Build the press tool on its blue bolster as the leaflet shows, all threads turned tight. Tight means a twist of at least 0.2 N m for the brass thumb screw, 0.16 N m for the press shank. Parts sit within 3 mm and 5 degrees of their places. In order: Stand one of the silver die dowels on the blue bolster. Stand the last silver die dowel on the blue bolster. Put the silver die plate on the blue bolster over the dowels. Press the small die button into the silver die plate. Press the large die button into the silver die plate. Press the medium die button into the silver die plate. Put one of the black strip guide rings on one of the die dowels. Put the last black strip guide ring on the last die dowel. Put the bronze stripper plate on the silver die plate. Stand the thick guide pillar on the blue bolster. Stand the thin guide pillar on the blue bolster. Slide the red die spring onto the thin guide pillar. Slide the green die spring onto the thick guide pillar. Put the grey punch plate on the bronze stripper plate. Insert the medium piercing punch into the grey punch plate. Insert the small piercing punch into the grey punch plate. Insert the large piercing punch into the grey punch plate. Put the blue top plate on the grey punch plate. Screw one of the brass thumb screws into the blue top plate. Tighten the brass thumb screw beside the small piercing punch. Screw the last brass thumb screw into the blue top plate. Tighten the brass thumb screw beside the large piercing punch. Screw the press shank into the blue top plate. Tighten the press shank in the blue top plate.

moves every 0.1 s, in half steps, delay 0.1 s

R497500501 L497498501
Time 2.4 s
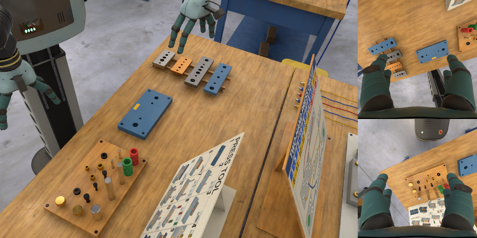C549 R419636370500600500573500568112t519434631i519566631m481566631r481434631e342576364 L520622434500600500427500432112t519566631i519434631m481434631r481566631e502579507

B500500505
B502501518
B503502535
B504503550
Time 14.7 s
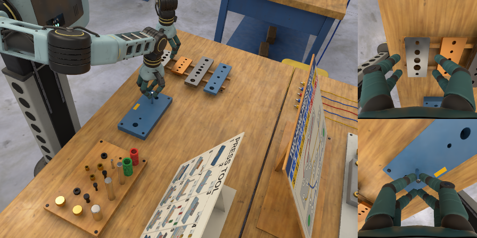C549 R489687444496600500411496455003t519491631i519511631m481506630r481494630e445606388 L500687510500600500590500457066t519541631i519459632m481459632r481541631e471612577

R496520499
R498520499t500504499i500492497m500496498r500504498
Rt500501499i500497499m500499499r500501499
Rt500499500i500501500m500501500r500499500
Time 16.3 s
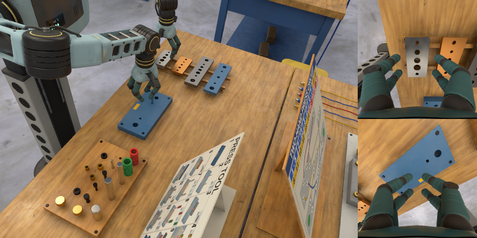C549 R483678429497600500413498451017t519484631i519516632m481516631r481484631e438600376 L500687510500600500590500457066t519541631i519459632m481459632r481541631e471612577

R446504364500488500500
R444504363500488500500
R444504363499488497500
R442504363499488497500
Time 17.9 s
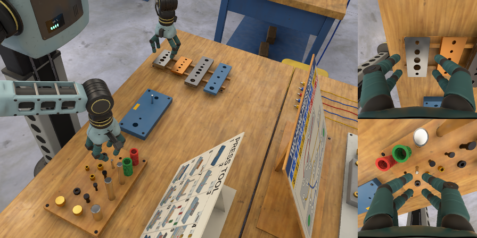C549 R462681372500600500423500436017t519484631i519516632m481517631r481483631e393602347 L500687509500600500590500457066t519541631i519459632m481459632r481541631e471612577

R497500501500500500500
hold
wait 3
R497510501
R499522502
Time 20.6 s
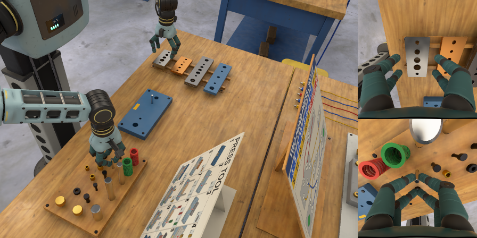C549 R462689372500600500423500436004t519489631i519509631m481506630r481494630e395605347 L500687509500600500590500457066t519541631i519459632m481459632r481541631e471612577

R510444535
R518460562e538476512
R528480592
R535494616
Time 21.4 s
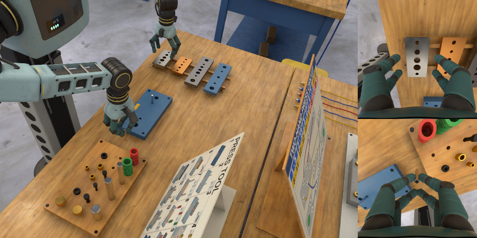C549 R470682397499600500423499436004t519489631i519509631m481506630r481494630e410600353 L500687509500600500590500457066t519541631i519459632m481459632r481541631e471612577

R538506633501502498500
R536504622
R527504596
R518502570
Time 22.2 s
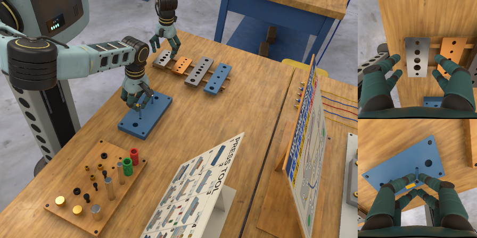C549 R478684424500600500422500437004t519489631i519509631m481506630r481494630e432601369 L500687510500600500590500457066t519541631i519459632m481459632r481541631e471612577

R498506499
R498504499
hold
hold
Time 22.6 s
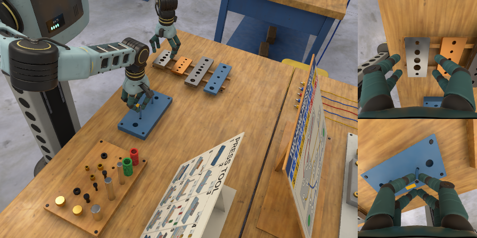C549 R478685424500600500422500437004t519489631i519509631m481506630r481494630e433602369 L500687510500600500590500457066t519541631i519459632m481459632r481541631e471612578

hold
R496504499502500501500
R497508497
R497512497
R497512497502500501500
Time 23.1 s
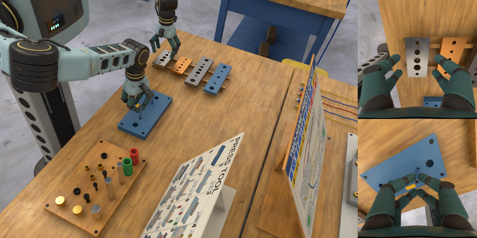C549 R478686424499600501422500437004t519489631i519509631m481506630r481494630e433603369 L500687510500600500590500457066t519541631i519459632m481459632r481541631e471612578

hold
R496506499
hold
hold
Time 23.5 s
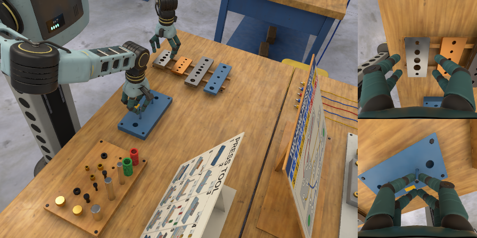C549 R478687424499600501422500437004t519489631i519509631m481506630r481494630e433604369 L500687510500600500590500457066t519541631i519459632m481459632r481541631e471612578

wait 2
R498508499 L496508499
R498516499 L496518499
R498522499 L496534499
R498520499t500504499i500494498m500495498r500505498 L496544499
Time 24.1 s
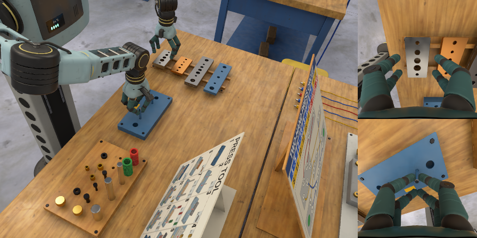C549 R478688424499600502422500437004t519489631i519509631m481506630r481494630e433604369 L500688510500600500590500457066t519541631i519459632m481459632r481541631e471612577

Rt500501499i500498499m500498499r500502499 L496542499
R496506499t500499500i500501500m500501500r500499500 L496532499t500494500i500505500m500505500r500494500
Rt500497500i500503500m500503500r500497500 L498518499t500488500i500511500m500511500r500488500
R496498499t500495500i500505500m500505500r500495500 L498508499500498500500t500488500i500511500m500511500r500488500
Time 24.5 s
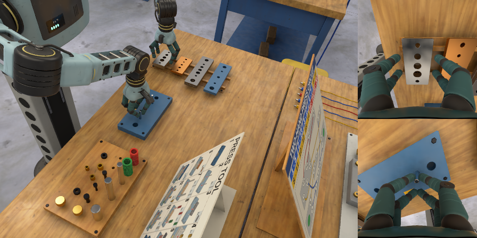C549 R478691424499600502422500437006t519488631i519510631m481507630r481493630e433606369 L500695509500600500590500457064t519540631i519459632m481459632r481540631e473613576

R496486499t500494500i500506500m500508500r500492500 Lt500494500i500511500m500511500r500489500
R496470499t500497500m500507501r500493501 L496500499500500500500t500490498i500516497m500516497r500484497
R493446496500498500500 Lt500478493i500533489m500534489r500467489
R490430486500494500500i500501500 Lt500468488i500546479m500546479r500454479
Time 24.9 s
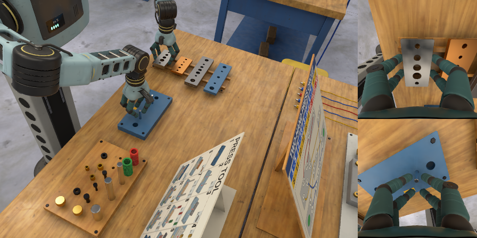C549 R478690424499600502422500437017t519483631i519516631m481514630r481486630e433605369 L500695509500600500590500457051t519533631i519466632m481466632r481533632e474613576

R475436465500486500500m500502500r500498500 Lr500455479
R458456439500476500500t500499500i500501500m500503500r500497500
R439482412500464500500e421484438
R427500392498456499500 L496498499
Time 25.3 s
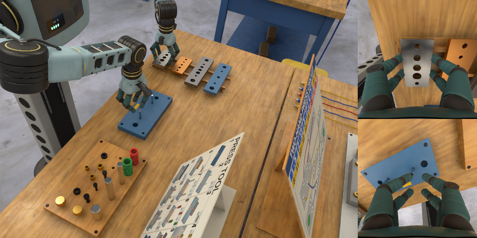C549 R475680420500600502426501432018t519483631i519517631m481516631r481484631e428600364 L500696509500600500590500457049t519532630i519467631m481467631r481532631e474613575

R418510380498450499500i500501500 L496490501
R415514375498448499500 L496478499
R413518375499446502500 L496462492
R413518375497446501500 L494450479
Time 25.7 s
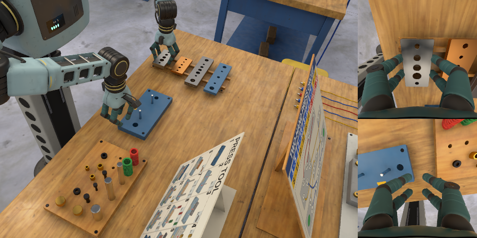C549 R465681402500600501445501417019t519482631i519518631m481518631r481482631e411600353 L500695510500600500590501457049t519532630i519467631m481467631r481532631e473613576

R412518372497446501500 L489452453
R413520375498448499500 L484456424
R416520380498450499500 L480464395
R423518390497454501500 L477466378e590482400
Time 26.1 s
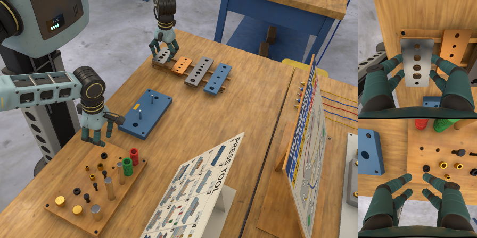C549 R452683383500600501471501404020t519482631i519518631m481518631r481482631e389604346 L499689504500600500590500457049t519532630i519467631m481467631r481532631e476611573

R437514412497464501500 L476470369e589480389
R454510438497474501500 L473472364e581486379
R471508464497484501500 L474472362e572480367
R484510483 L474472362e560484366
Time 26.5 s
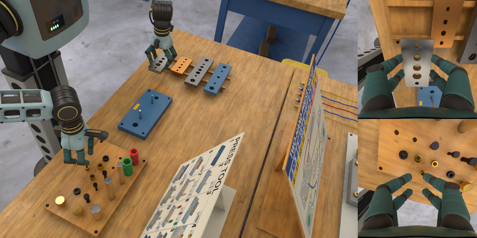C549 R443685368501600500491501400020t519482631i519518631m481518631r481482631e372608346 L496684485500600501590500457049t519532630i519467631m481467631r481532631e490608558

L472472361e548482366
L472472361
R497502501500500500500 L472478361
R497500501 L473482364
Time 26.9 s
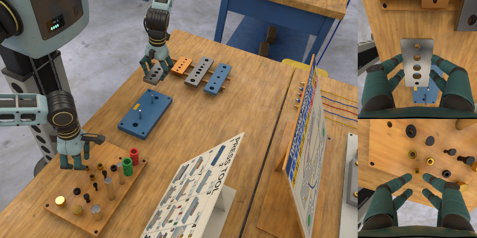C549 R441687366500600500495500400020t519482631i519518631m481518631r481482631e370609346 L493681464500600501590501457049t519532630i519467631m481467631r481532631e499605536

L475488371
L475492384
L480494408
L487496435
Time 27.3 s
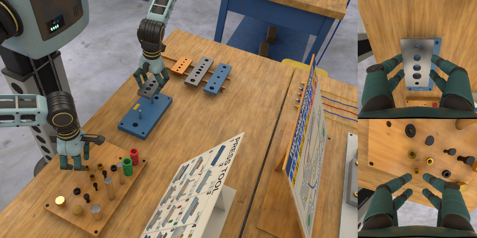C549 R441687366500600500495500400020t519482631i519518631m481518631r481482631e370609346 L490680445500600502590501457049t519532630i519467631m481467631r481532631e501606516

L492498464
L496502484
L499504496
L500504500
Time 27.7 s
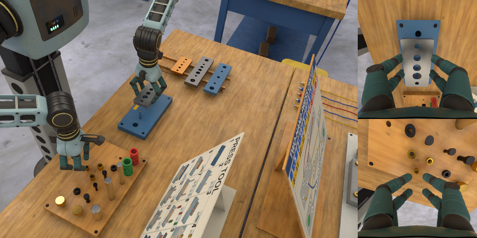C549 R441687365500600500495500400020t519482631i519518631m481518631r481482631e370609346 L488680435500600501590501457049t519532630i519467631m481467631r481532631e500607508

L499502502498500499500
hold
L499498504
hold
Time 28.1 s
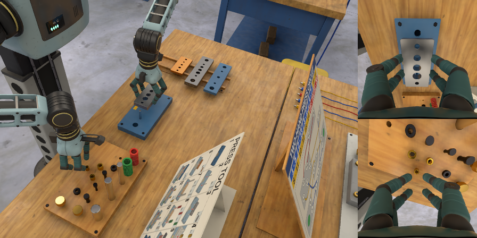C549 R441687366500600500495500400020t519482631i519518631m481518631r481482631e370609346 L488681434500600500590500457049t519532630i519467631m481467631r481532631e500607508

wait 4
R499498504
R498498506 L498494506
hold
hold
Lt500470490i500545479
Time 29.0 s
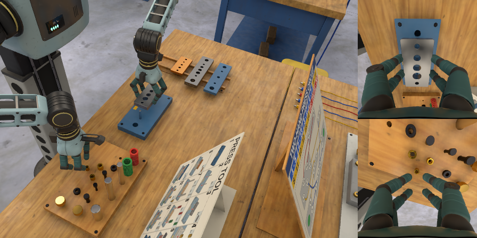C549 R441687366500600500495500400020t519482631i519518631m481518631r481482631e370609346 L488682435500600500590500457049t519532630i519467631m481467631r481532631e500608508

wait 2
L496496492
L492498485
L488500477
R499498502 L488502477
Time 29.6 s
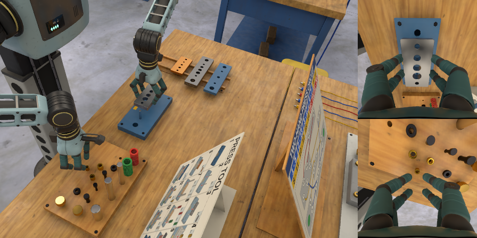C549 R441687366500600500495500400020t519482631i519518631m481518631r481482631e370609346 L488682434500600500590500457049t519532630i519467631m481467631r481532631e500608507

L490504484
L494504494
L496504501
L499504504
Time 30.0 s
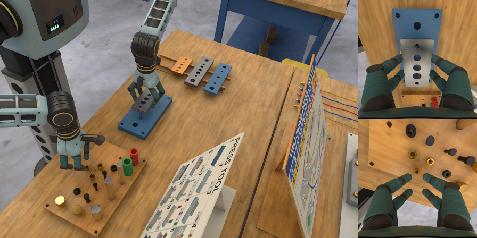C549 R441687366500600500495500400020t519482631i519518631m481518631r481482631e370609346 L486683430500600500590500457049t519532630i519467631m481467631r481532631e499609504

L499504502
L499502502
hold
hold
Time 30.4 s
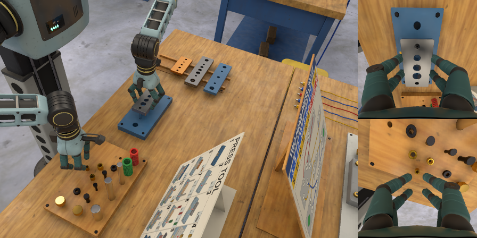C549 R441687366500600500495500400020t519482631i519518631m481518631r481482631e370609346 L486684430500600500590500457049t519532630i519467631m481467631r481532631e499609503

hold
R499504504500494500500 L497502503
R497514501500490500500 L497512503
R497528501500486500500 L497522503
